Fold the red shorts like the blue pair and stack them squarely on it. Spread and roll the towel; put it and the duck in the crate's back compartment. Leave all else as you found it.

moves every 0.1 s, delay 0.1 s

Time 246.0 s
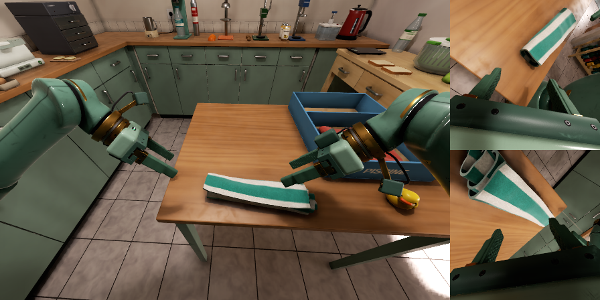C546 R542574306439579510447469421083e625569267 L473575312562578498538467414083e388565277 E503546

R486492502503493490500 L511491500505507510500
R485493502503494491500 L512492500504506508500
R490496501502496494500e487492518 L508495499503504505500
R496498499
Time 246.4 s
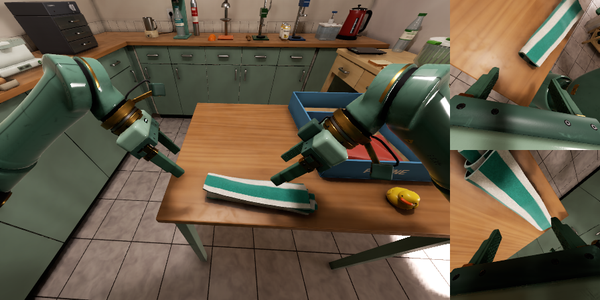C546 R536571307450586508451479416090e619563277 L478572312551586498534477409090e394560285 E503546

hold
hold
R505500497500496495500 L516499496501505504500
R510501494501492490503 L532500494503510509503
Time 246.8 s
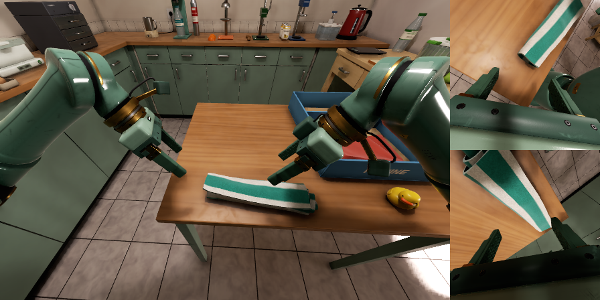C546 R536571306451587507451480415090e619562278 L479571312550586498533478408090e397559287 E503546

R513503493501491489500 L539501493504512512500
R512504492501491488500 L536502493504512511500
R510505493501490488500 L532503493504512511500e542488524
R509506494501490488504 L530505494504512511504
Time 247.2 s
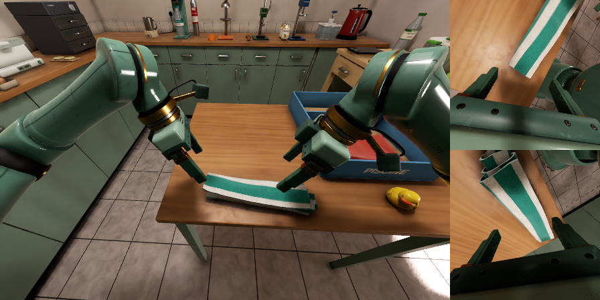C546 R541573304466594503460489409093e619555280 L494572309535594495519487403093e414553300 E503546

R509507494500490488500 L527506494505512511500
R507508495501490487500 L524507495505512511500
R505509496501491488500 L520508495504512511500
R505509496501491488503 L517508496504512510503
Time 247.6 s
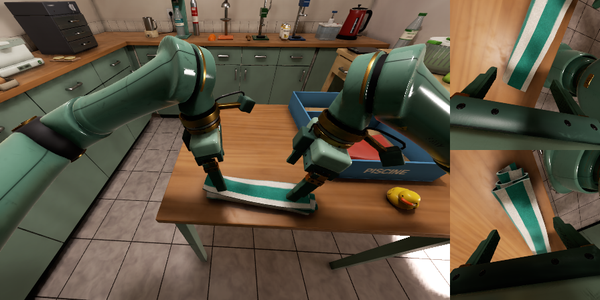C546 R544576302483599500473496404097e617551283 L505575308517598496503495400097e431547306 E503546

R504510497501490488500 L513509497504512510500
R502510498501491489500 L508509498504511510500
R501506499500495493500e494490505 L504505499503507507500
R500501499500498497500
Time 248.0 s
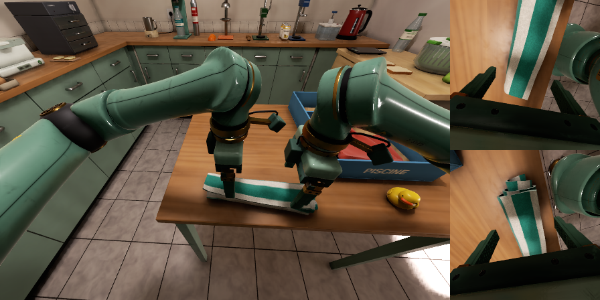C546 R546581301499600500485500401100e614547286 L509579307501600499487499401100e440543307 E503546

L500499499
L499500499500500499500
R500500500
R500502500 L500501499
